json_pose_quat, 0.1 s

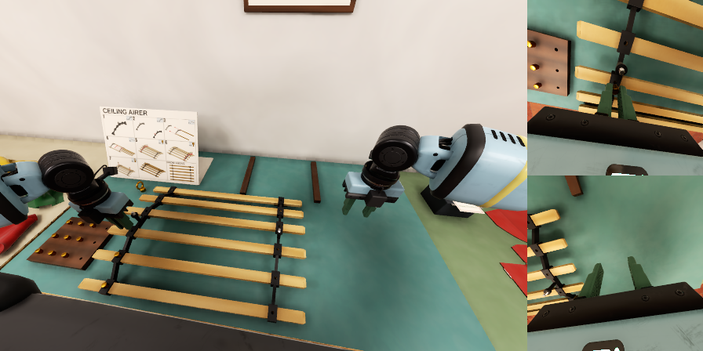R 486 -201 157, 0 0 -100, 1 -100 0, 44. L 379 442 113, 0 -2 -100, 3 -100 2, 11. Base. Head 8 44. Camera 172 11 563, 71 10 -69, 14 -99 0
{"right": {"position": [0.486, -0.201, 0.157], "rotation": [0.002, -1.000, -0.003, 0.002], "gripper": 0.044}, "left": {"position": [0.379, 0.442, 0.113], "rotation": [0.008, 1.000, 0.016, 0.001], "gripper": 0.011}, "base": [0.000, 0.000, 0.000], "head": [0.140, 0.767]}

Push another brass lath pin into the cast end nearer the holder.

{"right": {"rotation": [0.001, -1.000, -0.003, 0.002]}, "left": {"position": [0.380, 0.442, 0.111], "gripper": 0.000}, "head": [0.142, 0.765]}
